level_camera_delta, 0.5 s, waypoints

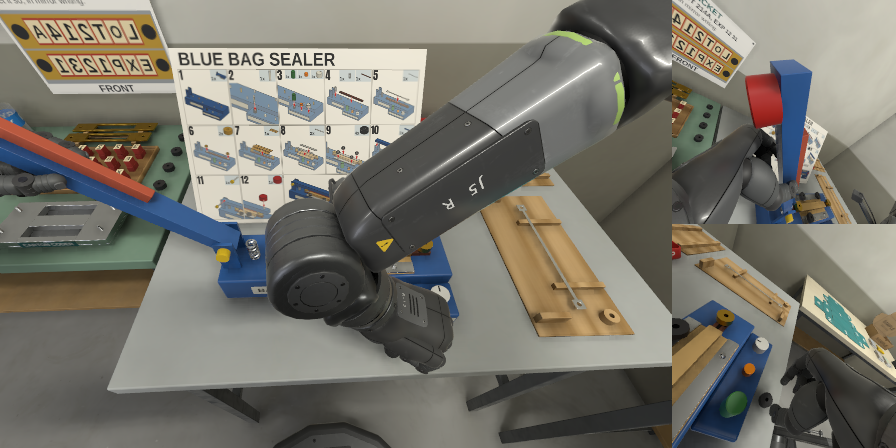R 90 382 130, 0 100 1, 100 0 -8, 18, tips 15 24 124, 15 70 125, 6 43 72, -10 41 63, -22 40 56. L -291 205 247, 98 17 4, 4 0 -100, 16, tips 15 -25 124, 15 -66 126, 6 -45 62, -10 -43 55, -22 -41 51. Base. Head -4 40. Camera 447, 1 77 64, 100 -1 0

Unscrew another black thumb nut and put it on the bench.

R501452544500614500499t500500501i500500500m500500502r500500503l500500503 L500500500500500500485t504485496i502515496m500500500r500500500l500500500 B500500500
